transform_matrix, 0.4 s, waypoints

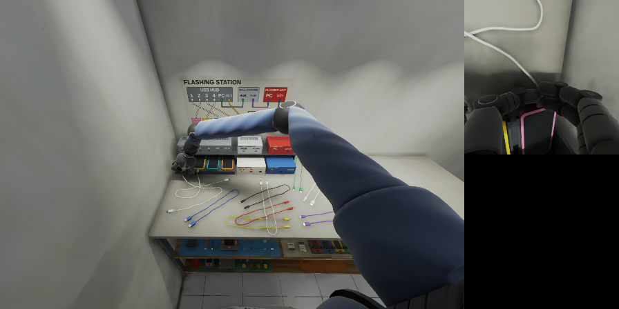R 862 201 39, 15 40 -90, 15 89 42, 0, tips 0 -12 159, 15 3 160, -15 11 161. Base. Camera 140 -16 766, 75 -11 -65, -15 -99 0
matrix: -0.977 0.153 0.148 0.862 0.200 0.893 0.402 0.201 -0.071 0.422 -0.904 0.039; gripper: 0.000; thumb: 0.000 -0.012 0.159; index: 0.015 0.003 0.160; middle: -0.015 0.011 0.161
base: 0.000 0.000 0.000

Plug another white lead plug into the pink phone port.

matrix: -0.977 0.153 0.149 0.863 0.202 0.893 0.402 0.201 -0.072 0.423 -0.903 0.039; gripper: 0.004; thumb: 0.000 -0.016 0.159; index: 0.015 0.013 0.160; middle: -0.015 0.015 0.160
